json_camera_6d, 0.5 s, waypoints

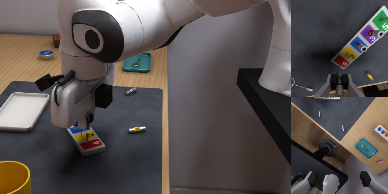R 52 -317 995, -7 96 27, -59 -26 77, 80. L -122 46 783, -4 89 46, 35 -42 84, 12. Camera 485, 4 -89 -46
{"right": {"position": [0.052, -0.317, 0.995], "rotation": [-0.807, 0.101, -0.582, -0.586, -0.259, 0.768], "gripper": 0.080}, "left": {"position": [-0.122, 0.046, 0.783], "rotation": [-0.938, -0.190, 0.290, 0.345, -0.425, 0.837], "gripper": 0.012}}

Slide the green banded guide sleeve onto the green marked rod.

{"right": {"position": [0.052, -0.316, 0.995], "rotation": [-0.807, 0.101, -0.582, -0.586, -0.259, 0.768], "gripper": 0.080}, "left": {"position": [-0.182, -0.010, 0.872], "rotation": [-0.938, -0.190, 0.289, 0.344, -0.425, 0.837], "gripper": 0.000}}
